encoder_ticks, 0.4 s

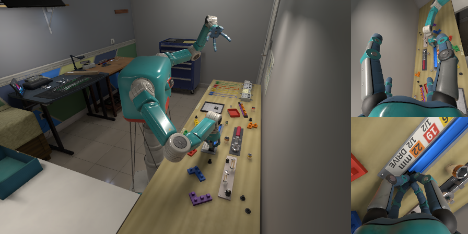R joints 40 54 -50 114 -113 80 -104, 401 -217 33, 6 22 -97, 96 -29 0, 7, tips 0 -9 122, 10 0 122, 0 12 122, -8 0 122. L joints 72 60 -10 99 -62 81 -98, 429 177 546, 20 -89 -42, -97 -24 5, 126, tips 0 73 123, 73 0 123, 0 -73 123, -73 0 123. Torso joints 473. Base. Camera 275 -1084 745, -8 85 -52, 100 9 -2
2506,2664,1475,3349,767,2955,865,7,0,-9,122,10,0,122,0,12,122,-8,0,122,2868,2726,1938,3173,1342,2970,928,126,0,73,123,73,0,123,0,-73,123,-73,0,123,473,0,0,2048

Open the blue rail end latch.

2460,2698,1511,3363,795,2881,823,0,0,20,98,-29,0,84,0,-25,87,29,0,84,2868,2726,1938,3174,1342,2970,928,126,0,73,123,73,0,123,0,-73,123,-73,0,123,473,0,0,2048
